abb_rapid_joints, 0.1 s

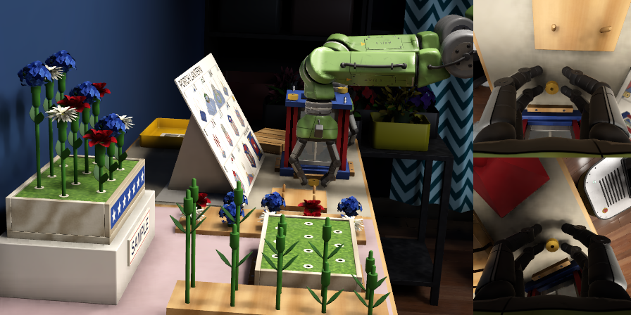R joints -7 -3 49 41 142 108 5, 511 -158 23, -3 -6 -100, -84 54 0, 30, tips 19 -23 147, 18 23 147, -18 23 147, -18 -23 147. L joints -6 14 28 45 142 106 -28, 566 168 24, 0 7 -100, 100 0 0, 29, tips 19 23 146, 18 -23 147, -18 -23 146, -18 24 147. Torso joints 841. Base. Camera 608 1901 537, 8 -96 -26, -100 -9 3
T_ROB_R: MoveAbsJ [-7.1,-3.0,49.1,40.6,142.5,108.0,5.1], vmax, fine, tool0;
T_ROB_R: g_MoveTo 29.8;
T_ROB_R: Set_thumb [18.7,-22.9,146.6];
T_ROB_R: Set_index [18.4,22.9,146.7];
T_ROB_R: Set_middle [-18.4,22.6,146.7];
T_ROB_R: Set_ring [-18.4,-22.6,146.7];
T_ROB_L: MoveAbsJ [-5.7,14.4,28.4,44.7,142.2,106.3,-28.0], vmax, fine, tool0;
T_ROB_L: g_MoveTo 29.4;
T_ROB_L: Set_thumb [18.5,22.6,146.4];
T_ROB_L: Set_index [18.4,-22.7,146.7];
T_ROB_L: Set_middle [-18.4,-22.8,146.4];
T_ROB_L: Set_ring [-18.4,23.5,146.6];
Set_torso [840.8];
Set_base [0.0,0.0,0.0];

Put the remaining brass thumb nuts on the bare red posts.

T_ROB_R: MoveAbsJ [-7.1,-2.1,47.6,40.1,143.2,106.5,6.0], vmax, fine, tool0;
T_ROB_R: g_MoveTo 21.5;
T_ROB_R: Set_thumb [18.7,-17.9,146.6];
T_ROB_R: Set_index [18.4,17.9,146.7];
T_ROB_R: Set_middle [-18.4,17.6,146.7];
T_ROB_R: Set_ring [-18.4,-17.6,146.7];
T_ROB_L: MoveAbsJ [-5.7,15.0,26.9,44.3,143.3,104.1,-26.8], vmax, fine, tool0;
T_ROB_L: g_MoveTo 22.0;
T_ROB_L: Set_thumb [18.5,18.6,146.4];
T_ROB_L: Set_index [18.4,-17.7,146.7];
T_ROB_L: Set_middle [-18.4,-17.8,146.4];
T_ROB_L: Set_ring [-18.4,18.5,146.6];
Set_base [0.1,0.0,0.0];
